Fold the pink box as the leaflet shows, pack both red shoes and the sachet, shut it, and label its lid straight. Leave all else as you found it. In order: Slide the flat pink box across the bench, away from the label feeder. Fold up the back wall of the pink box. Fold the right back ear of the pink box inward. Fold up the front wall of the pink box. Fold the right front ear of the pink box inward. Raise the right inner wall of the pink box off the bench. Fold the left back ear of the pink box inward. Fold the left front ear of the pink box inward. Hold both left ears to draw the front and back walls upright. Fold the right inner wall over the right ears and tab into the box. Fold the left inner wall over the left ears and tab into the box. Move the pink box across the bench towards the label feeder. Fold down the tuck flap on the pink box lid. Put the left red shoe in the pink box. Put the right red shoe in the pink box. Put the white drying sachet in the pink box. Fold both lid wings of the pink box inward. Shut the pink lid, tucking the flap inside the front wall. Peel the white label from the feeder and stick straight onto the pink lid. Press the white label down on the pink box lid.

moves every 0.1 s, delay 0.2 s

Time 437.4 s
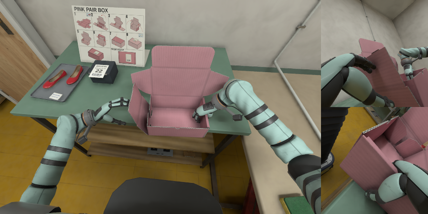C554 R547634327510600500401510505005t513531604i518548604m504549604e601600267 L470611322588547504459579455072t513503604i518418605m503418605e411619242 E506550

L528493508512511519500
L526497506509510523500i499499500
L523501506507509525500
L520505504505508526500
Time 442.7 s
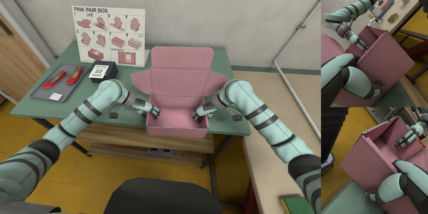C554 R546635327510599500401510505005t513531604i518548604m504550604e601600266 L489631330519598499402519506023t513471602i518435605m504434605e411604281 E506550

L501501499500500494500t502483493i500510498m500504499
L501501498500500502500t502482493i500510498
L502500498500500511500t502481492i499511498m500505499
L502500499500500515500t502481492i500512498
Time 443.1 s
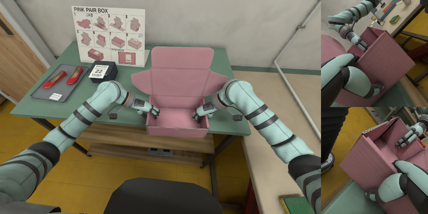C554 R547635327510599500401510505006t513531604i518548604m504549604e601600266 L489631330524597499403524506022t513470603i518436605m504435604e411606279 E506550

L502500499501500515500t503480491i500513497
L501501498501500515500t503478490i500515497m500506499
L500502499500500514500t503476489m500506499
L499503499500500509500
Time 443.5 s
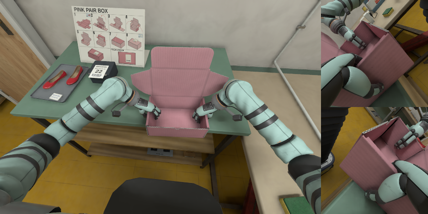C554 R546635327510600500401510505005t513531604i518548604m504549604e601600267 L489631330505600500400505506021t513470603i518436605m504436604e411601286 E506550

L499504499500500503500t503474487i499515497m500506500
L499504499500500500500t504472486i499516497m500507500
L499505499500500500500
Lt504470484i500517496m500507499
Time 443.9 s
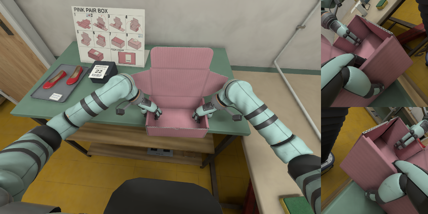C554 R546635327510600500401510505005t513531604i518548604m504549604e600600267 L489631330494600500400494505021t513471604i518437604m504436603e412598290 E506550

L499505500500500501500
Lt504469483i500518496m500508499
L499504499t505468482
Lt505467481i499519496
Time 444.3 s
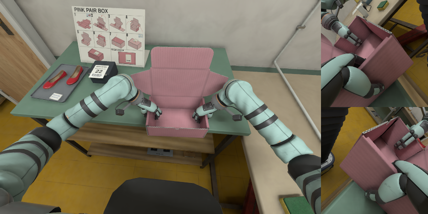C554 R546635327510599500401510505005t513531604i518548604m504549604e601600267 L490631330497600501400497505021t513471604i518437604m504437604e412599289 E506550

Lt503475488i499513497m500506499
L502505499500500503500t501492498i500504500m500502500
L504505499t500501500i501500500m500499500
L505505499t500501499i501498500m500498500
L506504499500500502500t500500499i500497500m500497500
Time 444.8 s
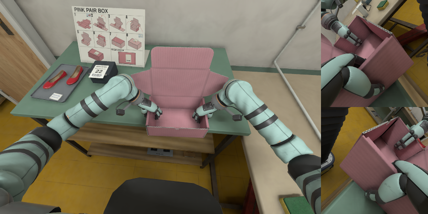C554 R546635327510599500401510505006t513531604i518548604m504549604e601600267 L490631330496600501400496505023t513473604i517438604m503437604e413599289 E506550

Lt500499499i500497500m500497500
Lt500503500i500495501m500494501
Rt502512495 Lt500510500m500496501
Lt501511500i500497501m500497501
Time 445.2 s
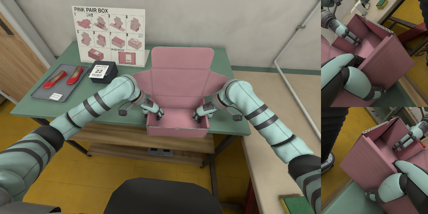C554 R547635327510599500401510505006t513531604i518548604m504549604e601600267 L491632330494600501400494505032t512478604i518434604m503433604e414599290 E506550

Lt501510500i500498501
Rt502512496 Lt500501500i499500500m500504500
L500501499500500502500t500499500i499500500m500499500
Lt500484498i500509499m500503500
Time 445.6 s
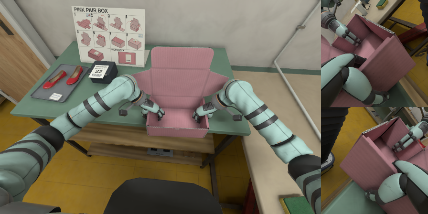C554 R546635327510599500401510505005t513531604i518548604m504549604e601600267 L492632330494600501400494505047t513489604i518429606m503430605e414599290 E506550

Lt502469492i500519497m500509499
L500501499500500502500t504459483i500529493m500515497
Lt504469486i499523493
Lt504466483i499527490m500513496
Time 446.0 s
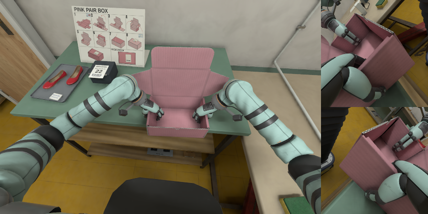C554 R547635327510599500401510505006t513530604i518548604m504549604e601600267 L491632330493600501400493505027t513476603i518437605m503436605e414598290 E506550

L502500498500500502500t504466483m501511497
Lt505466482i499521492m501508499
Ri500496499 Lt505467481i499514494m500507499
L503498498499501498500
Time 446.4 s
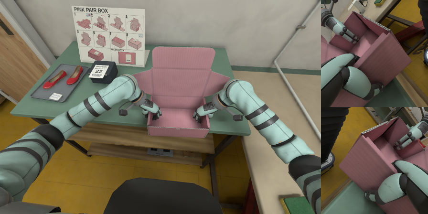C554 R547635327510600500401510505006t513529604i518547604m504549604e601600266 L490633330490600501401490505005t513469602i517453601m504449601e414598290 E506550

L501498499499501492500
L499498499499500486500
L498497499499500484500e496515480
L498497499500500483500m501505497
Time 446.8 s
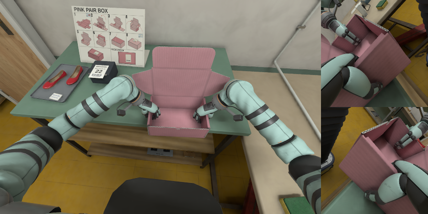C554 R547635327510600500401510505006t513529604i518547604m504548604e601600266 L490632330498600500400498506003t512468602i515452602m503451602e413599289 E506550

L497497499500500483500i502515493
L497498499499500488500i502514494
L499498499500500499500t506465479i500519491m500510495
L501498499501500509500i496518492
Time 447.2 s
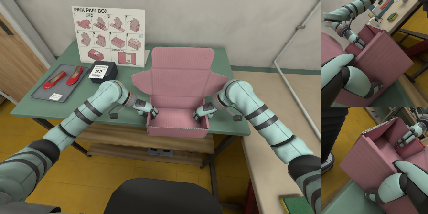C554 R546635327510600500401510505006t513530604i518548605m504549604e601600266 L489632330520598499402520505004t513467602i519452603m504450602e411604281 E506550

L503498499500500513500t505466479i497519491m500511495
L503499499500500514500i499521489m500512494
L503499499501500515500
L502499499501500513500
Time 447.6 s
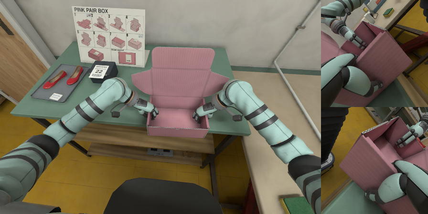C554 R547635327510599500401510505006t513530604i518548605m504549604e601600267 L489632330507600500400507505003t513466603i519450604m504450603e411602284 E506550

Li498520490
Rt501513495i499495498 L501500499500500501500
L501500499500500498500
Li498518491
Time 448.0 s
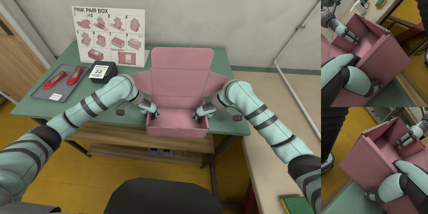C554 R546635327510599500401510505005t513530604i518548605m504549604e601600266 L489632330493600501400493505003t513467603i518452604m503451602e412598289 E506550

L501501499
hold
hold
Lt505468480i499516492
L501501499t504474486i499512495m501508496
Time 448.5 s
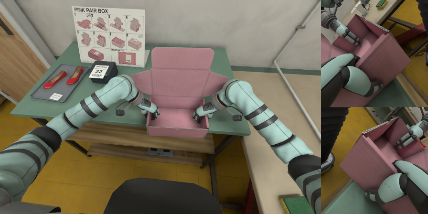C554 R547635327510599500401510505005t513530604i517548604m504549604e601600267 L489632330495600501400495505003t513467603i517452603m503451602e413598289 E506550

L501504499t503479490i499508497m501507497
L501508499500500501500t503482492i500506498m501506497
L501512499500500502500t502484494i500503499m500504498
L501515500t502484494i500505498m500500502
L501516500499500502500t502485495i500504499m500499503
L501516499t502485495m500499502
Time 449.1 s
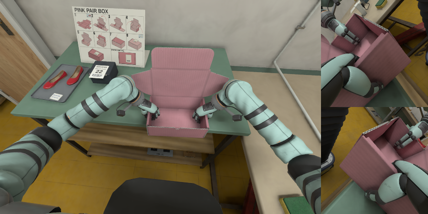C554 R547635327510599500401510505005t513530604i517548605m504549604e601600267 L489633330494600501400494506004t513469603i517452603m504452601e413599290 E506550

L501515500t502486495i500503499
R499499501500500501500 L500512500i500502499
R500495501501501506500 L499504500499501496500t501486495
R501491501501501510500 L499496500499501492500m500499500
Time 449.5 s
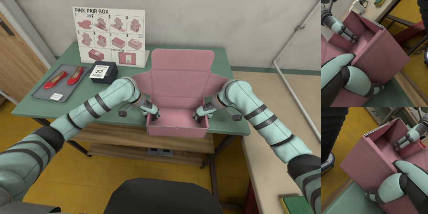C554 R547635328510599500401510505005t513530604i517548605m504549604e601600268 L490635331492600501400492505005t513470604i517453603m504451604e414599291 E506550

R501491501501501508500 L499495499499500494500t501487496
hold
Ri500497499 L499497498
hold
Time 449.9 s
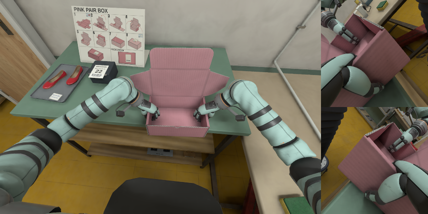C555 R546633327501600500400501506006t513529604i517547604m504549604e602601264 L490634330498600500400498506006t513470604i517452603m504450604e413599288 E506550

R500497499t502517493i500495498m500499499 L499497499t502486495i500504499m500501500
R499492501500499502500t502519492i500494497m500498499 L498492500500499497500t502483493i500506498m500502499e500502498
R499486504t502520492 L498487503
R502489513500500502500 L502490514500501498500t502482492i499507497m500503499
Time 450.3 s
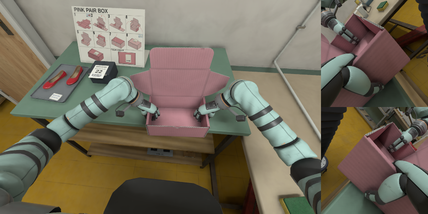C554 R546632327502600501400502506006t513529604i517547604m504548604e602600265 L489633330498600500400498506006t513469604i518451604m504450604e412599288 E506550

R506495523500501502500 L506495527t502482493
R507498528500502503500 L507497533500502498500
R507498529501503503500 L508498533500503498500
R507497528501503502500 L508498532m500502500
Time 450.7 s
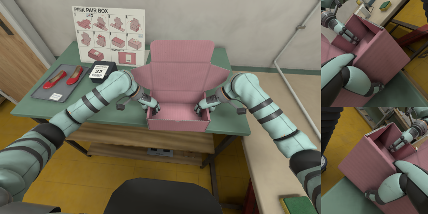C554 R548629333502600500400502506005t513529604i518547604m504548603e601597270 L491630337498600500400499506005t513469604i517452603m504451603e416597292 E506550

R507497525 L507497530501502498500
R504497515501501502500 L504498518
hold
hold
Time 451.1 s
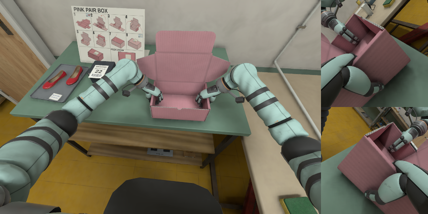C555 R551629345501600500400501510005t513529604i518546604m504548603e596593277 L494630351498600499401498510005t513469604i517452603m504451604e426591300 E506550

hold
hold
hold
B502503500
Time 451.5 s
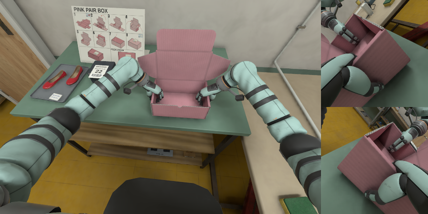C554 R551628347502600500401502510005t513529604i518546604m504548603e596593278 L494630352499600500401499511005t513469604i517452603m504451604e427591301 E506550

B509512500
Ri500495498 B518524499
B526535499
B531542499
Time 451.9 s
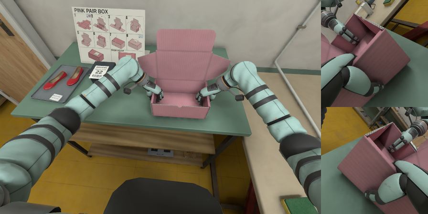C554 R550628347501600501401501510005t513529604i518546604m504548603e594593280 L494629353498600501401498510005t513469604i517452603m504451604e425591302 E506550

R496499502500500503500 L496500502 B533544499
Rt502520491 B532541498
B527535499
B519525499
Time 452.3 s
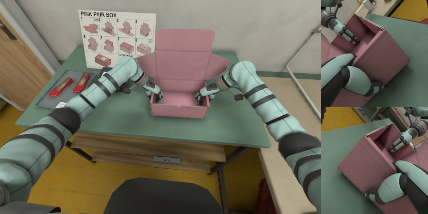C555 R551629347501600500401501510005t513529604i518546604m504547603e596593278 L494630353499600500401499510005t513469604i517452603m504451604e428591300 E506550

R504497495501499504500 B510513499
hold
R503497496 Lt501481492
hold
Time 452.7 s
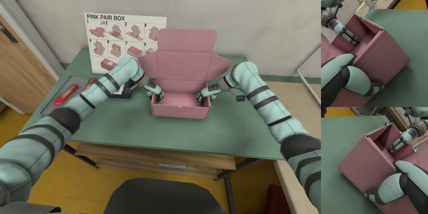C555 R552629345500600500400500510005t513529604i518546604m504547603e598593276 L495630351499600500401499510005t513469604i517452603m504451604e429591299 E506550

hold
Rt502521491
hold
hold
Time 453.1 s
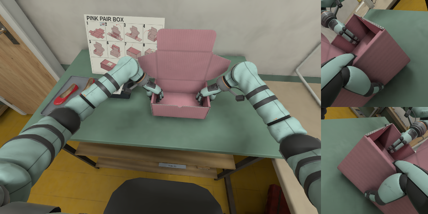C554 R551628347500600501400500510005t513529604i518546604m504547603e595593279 L494630353498600500401498510005t512469604i517452603m504451604e426591301 E506550

hold
R501497497500500503500
R500498499 L500498499500500500500
R500502500i499496499 L499501499m500502499
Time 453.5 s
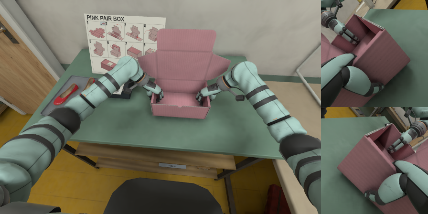C555 R551628347500600501400500510005t513529604i518546604m504547603e596593278 L494630352499600500401499510005t512469604i517452603m504451604e427591301 E506550

R500507499 L498506499500500498500
R500510498 L498509499
R501511498i500495498 L498509499500500497500
R501508498500500502500 L499506499
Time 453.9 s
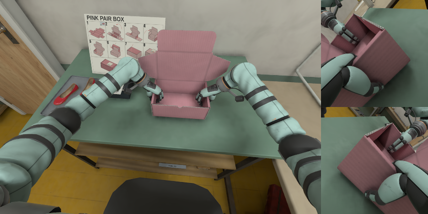C554 R551630347499600500401499510005t513529604i517547604m504547603e595594278 L494631352497600500401498510005t512469604i517452603m504451604e427591301 E506550

Rm500499500
L498499499
R501499499
Rt502519492
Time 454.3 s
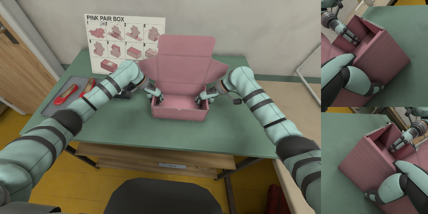C554 R551634347500600500401500510005t513530604i518547604m504548604e594595278 L494634352498600500401498510005t512469604i517452603m504451604e428593300 E506550

R501500499500500499500t501509497i500497499m500499500
Rt500499500i499500500m500500499
Ri500501500m500501500 Li501507498
Rt500498500i500501500m500502500
Rt500498500i500502500m500503500
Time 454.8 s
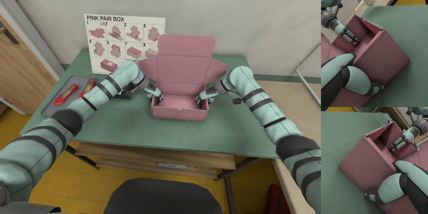C554 R551634347502600500401502510006t513529604i518548605m504548604e594594278 L494634353498600500401498510005t512469604i517452603m504451604e428593300 E506550

Rt500497500i500503500m500504500
Rt500491500i500510500m500509501
Rm500508501 Lt502482492
Ri500507501m500506501
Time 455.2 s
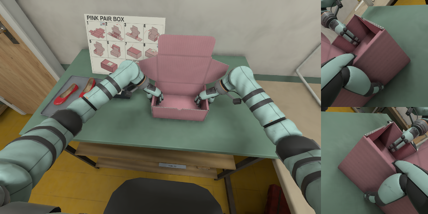C554 R551634347501600500401501510012t513527604i517550605m504551604e594595278 L494634353498600500401498510005t512469604i518452604m504451604e428593300 E506550

hold
Ri500502500m500502500
Ri500501500m500501500
R501482499
